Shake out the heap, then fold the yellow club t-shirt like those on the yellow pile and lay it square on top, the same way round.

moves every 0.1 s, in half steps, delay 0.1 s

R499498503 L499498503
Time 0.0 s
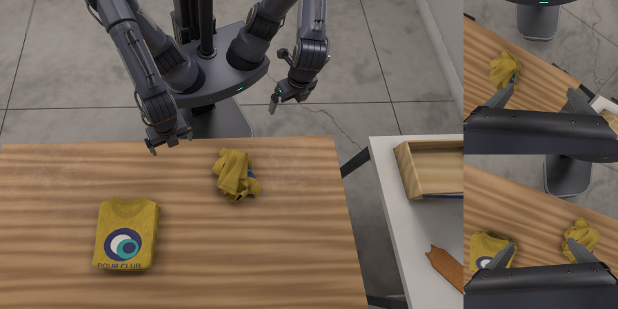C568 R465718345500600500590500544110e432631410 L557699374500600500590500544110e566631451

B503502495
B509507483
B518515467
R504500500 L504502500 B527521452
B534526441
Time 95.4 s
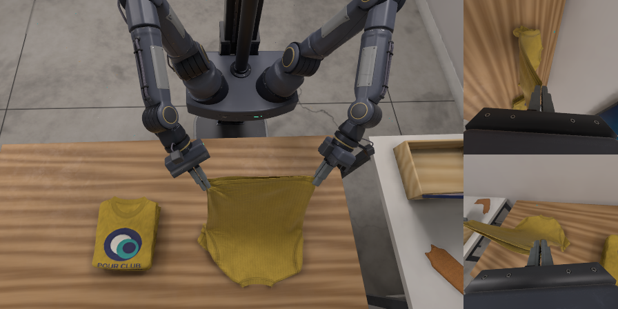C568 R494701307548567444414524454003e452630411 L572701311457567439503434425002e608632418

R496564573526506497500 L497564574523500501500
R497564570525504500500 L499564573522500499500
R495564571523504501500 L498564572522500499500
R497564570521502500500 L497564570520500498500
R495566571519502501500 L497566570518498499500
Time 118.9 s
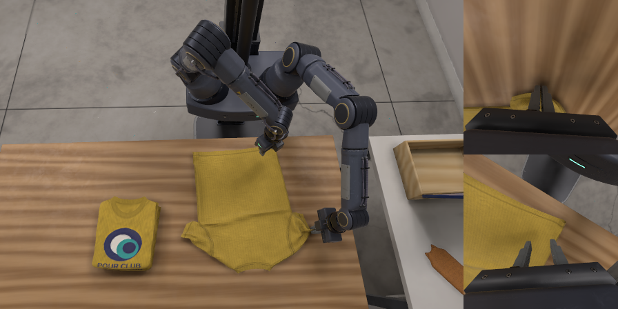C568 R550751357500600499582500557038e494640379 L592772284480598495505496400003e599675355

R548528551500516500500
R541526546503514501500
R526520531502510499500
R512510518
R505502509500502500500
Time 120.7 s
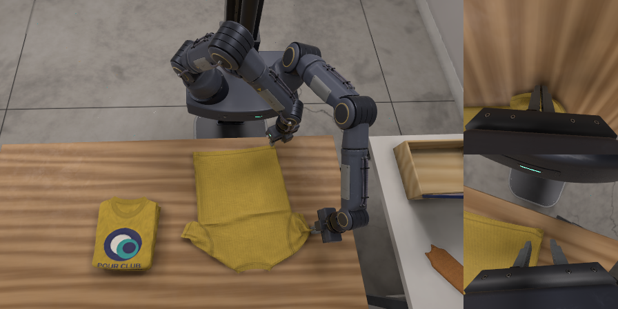C568 R561760368499600500589500545038e509643382 L592772284480598495505496400003e599675355

R494542494499520498500
R494546497499520498500
R495542498500516500500
R498534501500508500500 L497498504
R499528503
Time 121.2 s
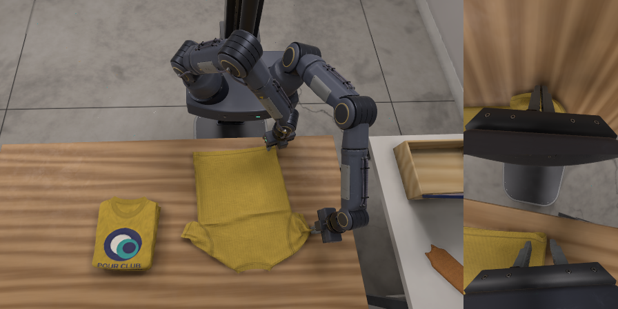C568 R560771367499600500595500531038e515648380 L592772284480598495505496400003e599675355

R499518503
R498512501 L498498501
hold
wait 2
R498500501500500500495
hold
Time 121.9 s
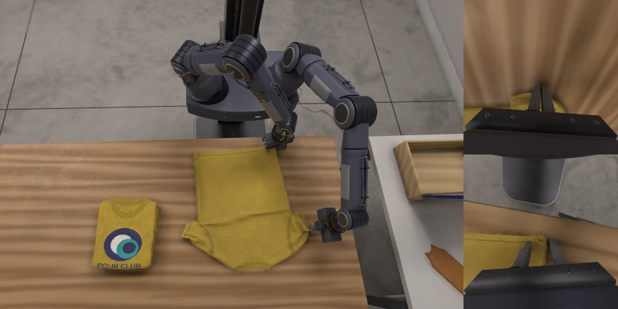C568 R560774367500600500595500531038e518651379 L592772284480598495505496400003e599675355

hold
hold
R499500503499500498494
hold
R499500503500500500497
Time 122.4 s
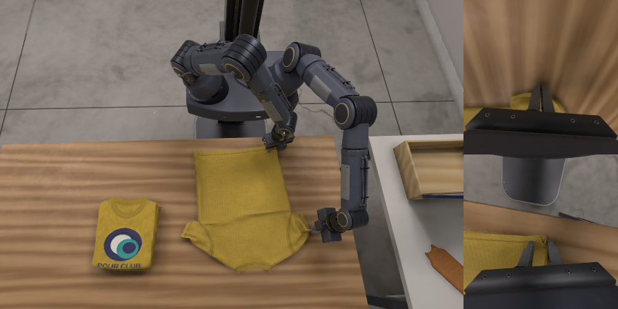C568 R560774367500600500595500531027e518651379 L592772284480598495505497400003e599675355

hold
R498500501500500500495
hold
hold
hold
R499500503499500498493
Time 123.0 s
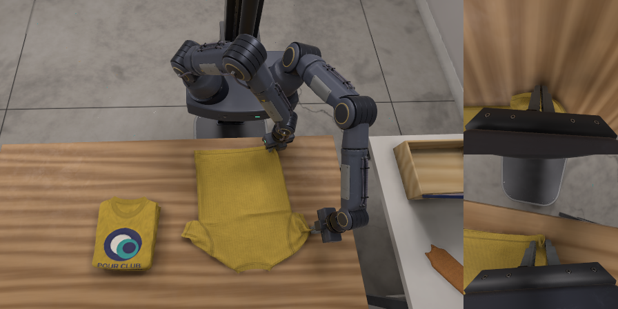C568 R560774367499600500595501531019e518651379 L592772284480598495505496400003e599675355

hold
hold
hold
R498500501500500500495
hold
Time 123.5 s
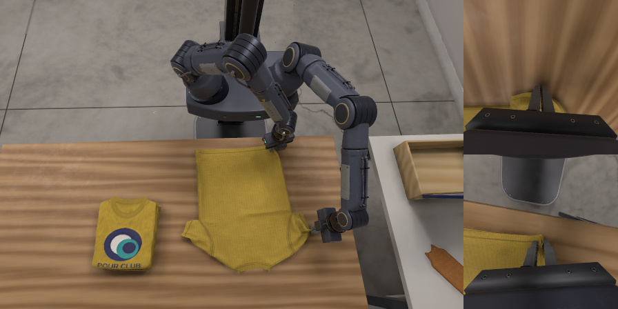C568 R560774367500600499595500531012e518650380 L592772284480598495505496400003e599675355

R498502501500500500503
hold
R496500502500500500495
hold
hold
hold
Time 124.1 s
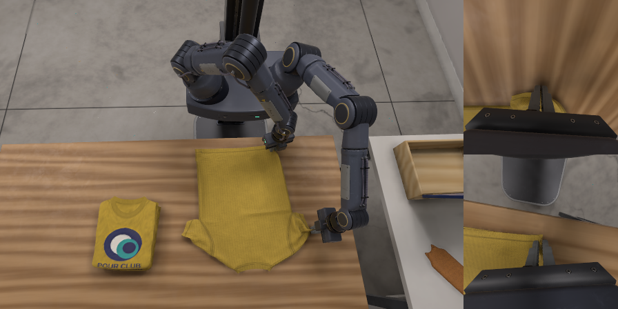C568 R560774367500600500595500531007e518650379 L592772284480598495505496400003e599675355

hold
R499500503
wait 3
R499496503
R503492505
R508490510
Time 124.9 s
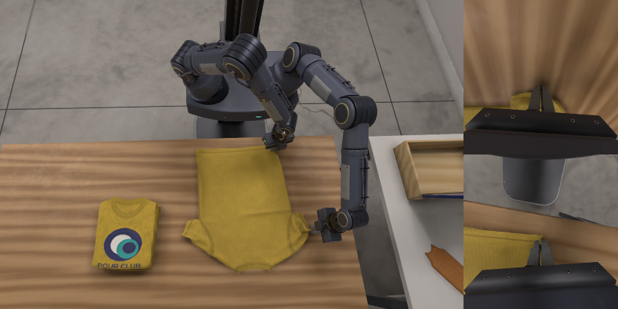C568 R560774367500600500595501531003e518650380 L592772284480598495505497400003e599675355

R511488512
R515490515
R516494516
R513498516
R508500511
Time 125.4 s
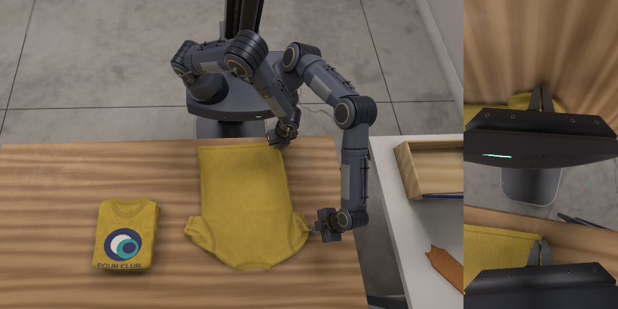C568 R563772370500600499595501531003e519650382 L592772284480598495505496400003e599675355

R504500507
R500498504
hold
hold
hold
R498496501501500497500 L498492501
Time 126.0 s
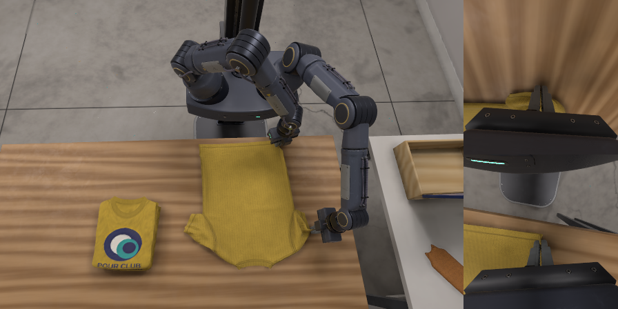C568 R565772371500600500595501531003e520650383 L592772284480598495505497400003e599675355

R496494502 L496484502498500496500
R495488503502502495500 L494472501499500494500
R495482503501502490500 L489464501498500492500
R494480501503502489500 L485458501497498490500
R491482500503502489500 L480458502496498489500
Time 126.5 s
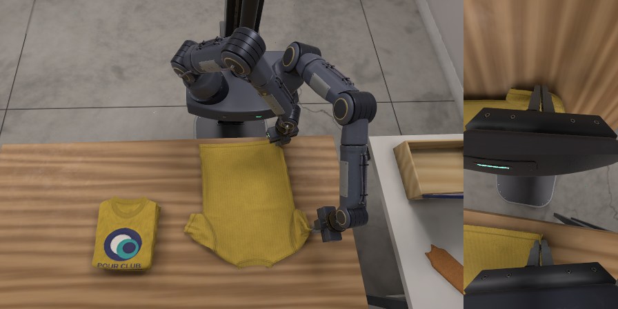C568 R564769371505600501595495530003e517648382 L591766284484599494505495400003e597672356

R488482500503502489500 L473460501496498489500
R485482501503502489500 L468462499497498490500
R482482501503502489500 L462464501497498490500
R482482501501502490500 L457466501496500489500
R480484502501502490500 L454470500496500489500
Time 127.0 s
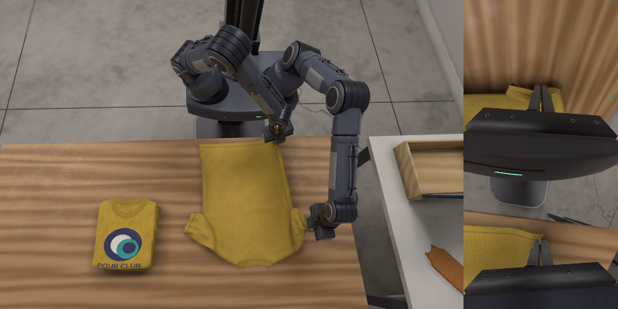C568 R560765371514599504595485527003e507644380 L583756284494599491506491401003e588664359

R479486503503502489500 L450470500497498490500
R475488500503502489500 L447474499497498490500
R475490500503502489500 L443480499496498489500
R475492500503502489500 L441484500496498489500e442500502
R475492500501502490500 L440486499497498490500
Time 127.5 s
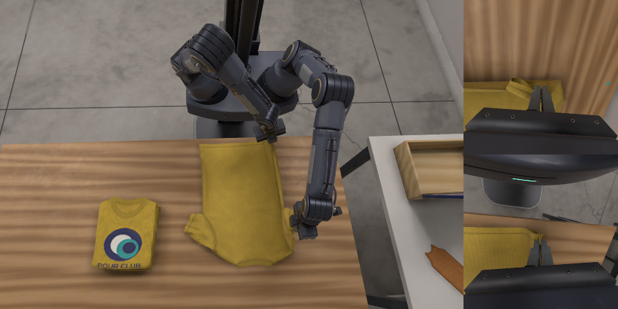C568 R555762371524597506594476525003e497642378 L569750283504599488507488401003e577660361

R473494501501502490500 L440490499497498490500
R473496501503502489500 L438496500496500489500
R475500500503502489500 L438500500496500489500
R475500500503502489500 L441504500497498490500
R476502502503502489500 L443508499497498490500
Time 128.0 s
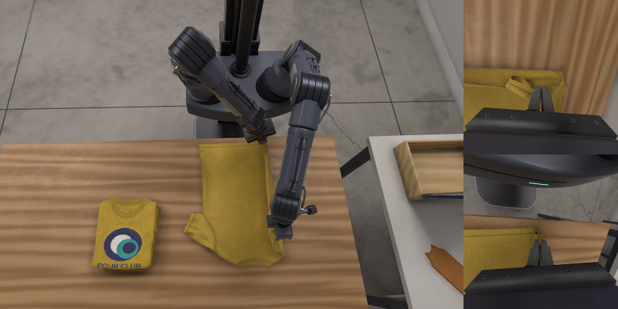C568 R548761370533594507591466523003e485642375 L553749282514598486506485401003e563661362

R478504501501502490500 L445510500497498490500
R477506499501502490500 L448514501497498490500
R478508501503502489500 L450518500494500489500
R479510500503502489500 L454524500496500489500
R482512501503502489500 L459528500497498490500
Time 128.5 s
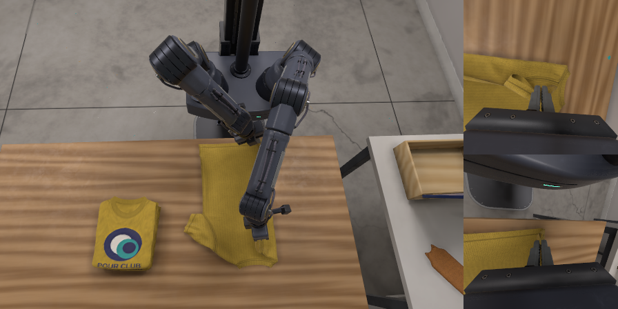C568 R542763370542590509588457520003e474645370 L539753282523596483506481402003e550668361

R485512501503502489500 L462530501497498490500
R488514502501502490500 L466532500497498490500
R489516501501502490500 L475534500495500491500
R492516502503502489500 L482536501495500491500
R494514501503502489500 L487534500497498490500
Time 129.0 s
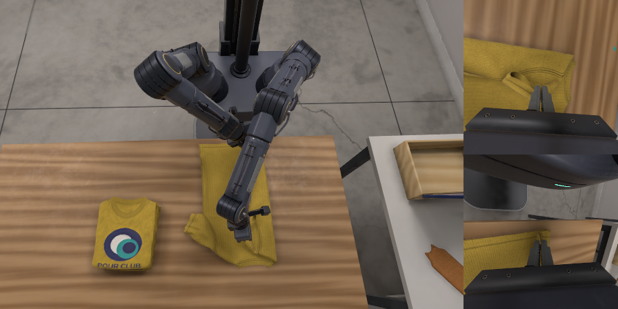C568 R538766369551586510584448518003e464651364 L530762281532593481505478403003e540679360

R496514502501502490500 L489534501497498490500
R499512503501502493500 L495526503496500493500
R501508502 L499518503497500495500
hold
hold
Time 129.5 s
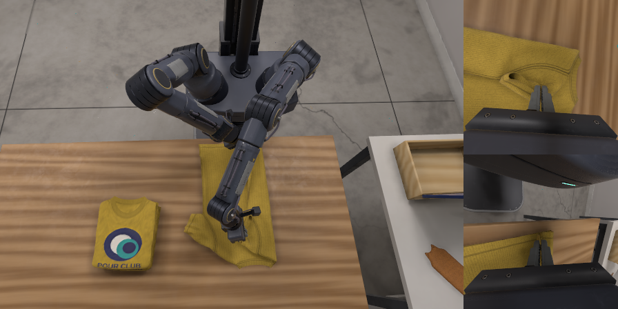C568 R537770369556582511581443516003e458658360 L528769281539590479505476403003e535687360

hold
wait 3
R504500503
L504498503
R504500503
hold
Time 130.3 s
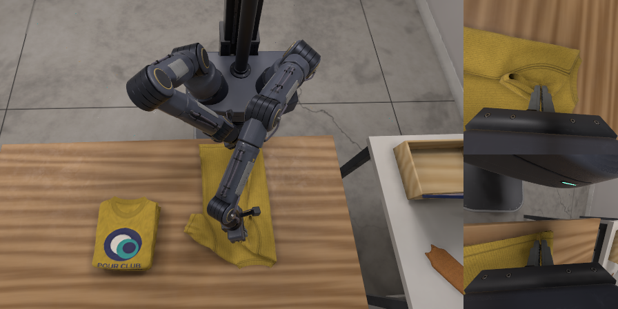C568 R537770369556582511581443516003e459658360 L528769281539590479505476403003e535687360

L501500502
hold
R501496502 L504494503
R504492503 L505482502
R506488503 L508470502
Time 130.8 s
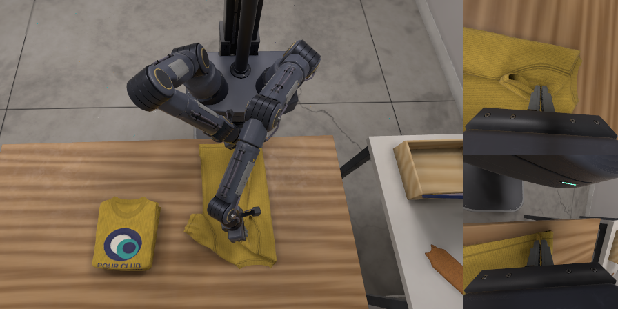C568 R537770369556582511581443516003e459658360 L528769281539590479505476403003e535687360

R511482503 L514460504
R513482502 L518460504
R514486501 L521472505
R515496503 L524490503
R515502503 L527504503
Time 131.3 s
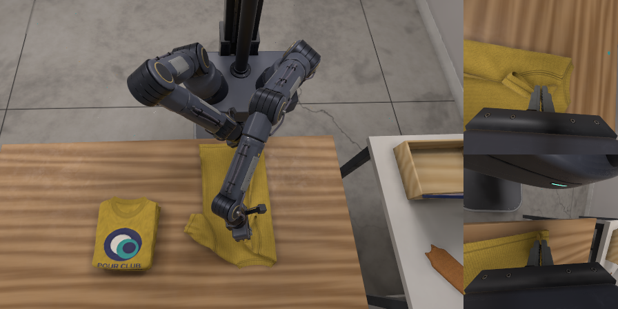C568 R540766370556582511581443516003e460655362 L532761281539590479505476403003e537680361

R514506504 L524514503
R508508502 L514520501
R504510503 L505522502
R501512502 L499526503
R499510503 L499524503
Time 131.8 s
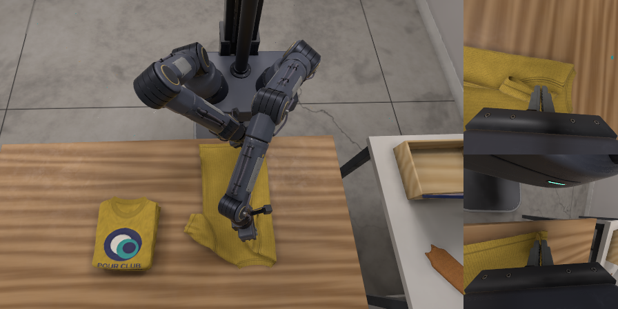C568 R542768370556582511581443516003e463656360 L536765281539590479505476403003e539680361

R498508501 L499520503
L501510502
R501502502
L501500502
hold
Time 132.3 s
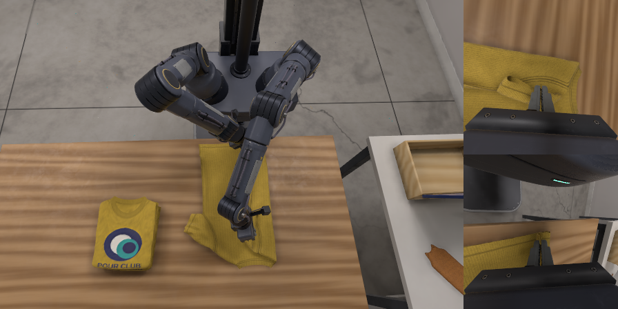C568 R542770370556582511581443516003e464658359 L536769282539590479505476403003e538682360

hold
hold
R503496501 L504490503501500502500
R504492503 L506480503500500504500
R506488503 L514468501501500506500e514474504
R508486502 L522458502503502510500e523464504
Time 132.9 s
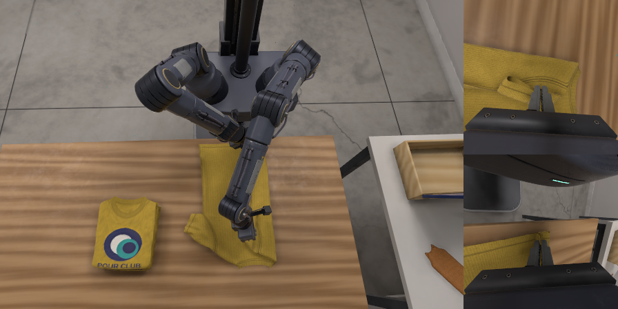C568 R542769370556582511581443516003e464657359 L536768282537590480505476403003e539680360

R512486500 L531456503504502511500
R514484501 L539456504504502511500
R518484504499498510500 L546458505504502516500
R518486504496496518500 L552460503506502519500
R523488504494496522500 L564464504505502522500
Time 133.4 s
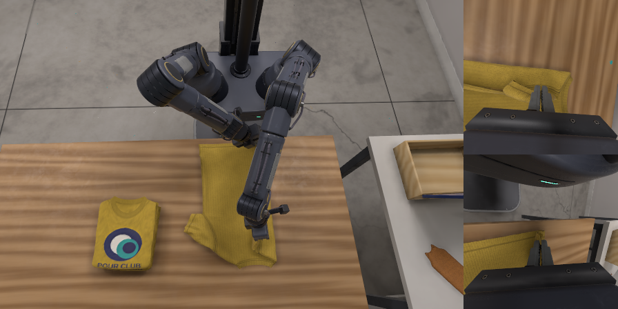C568 R545765370554584511582445516003e468653362 L544757282527595482506480402003e549669361

R522490502494496522500 L565474503506502524500
R522492502497498515500 L562486505506502519500
R522496502 L559496504505502513500
R520500503498500501500 L554504503503502510500
R517500502 L549508503503502510500
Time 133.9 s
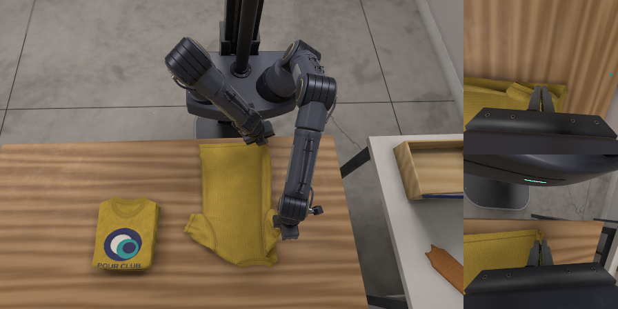C568 R551763370541591509589458520003e483645370 L561752283509599487507486401003e568661361

R513498502 L539508504502500508500
R508498502 L524506503500500504500
hold
L504500503
L499498503500500500500
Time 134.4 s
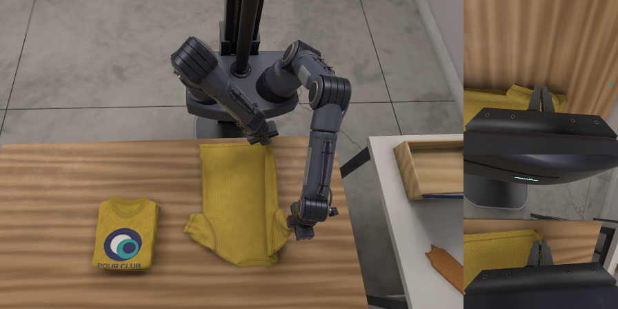C568 R554763370541591508589459520003e487645371 L570754283504599488507488401003e575661360

R499500503
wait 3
R498500501
L498500501
hold
R499498503 L499498503
hold
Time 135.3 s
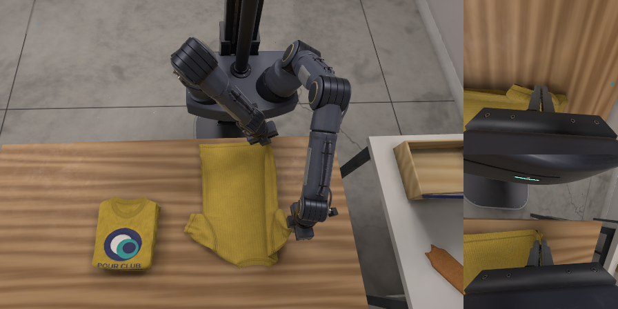C568 R554764370541591508589459520003e486645370 L569754283504599489507488401003e575661360

hold
R501500502501498502500 L504498503501500502500
R504500503500498504500 L513500502500500504500
R508502502498498508500 L524500503501502506500
R513504502496498509500 L534498504503502510500
